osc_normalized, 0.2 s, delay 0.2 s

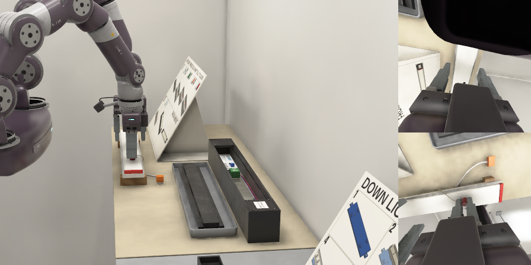R 362 119 919, 0 0 -100, 9 -100 0, 14. L 351 247 932, -1 0 -100, -100 -9 1, 66. Base. Camera 469 -1606 1430, 5 97 -25, 100 -4 1

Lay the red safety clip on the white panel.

[-0.001, 0.000, -0.003, 0.000, 0.000, 0.000, 1.00, 0.000, 0.000, 0.000, 0.000, 0.000, 0.000, -0.40, 0.000, 0.000, 0.000]
